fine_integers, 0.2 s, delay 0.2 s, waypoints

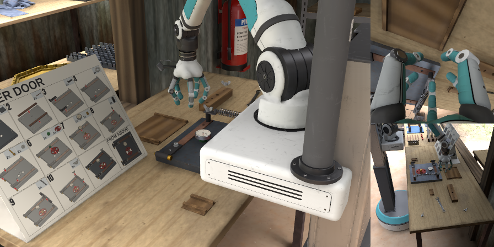R 528 -345 112, 0 -1 -100, -55 -83 1, 69, tips 0 -43 146, 40 -13 147, 25 35 147, -25 34 146, -40 -13 146. Base. Camera -206 846 704, 48 -76 -44, -85 -52 -3
52775,-34486,11174,30027,-9005,42,6939,0,-4298,14646,4048,-1300,14655,2506,3519,14668,-2466,3388,14639,-4034,-1291,14634,0,0,0

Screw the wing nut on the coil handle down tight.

52526,-34554,11263,30101,-8953,-15,6866,0,-4277,14639,3848,-1300,14655,2406,3319,14668,-2427,3380,14611,-4026,-1281,14624,5,15,1
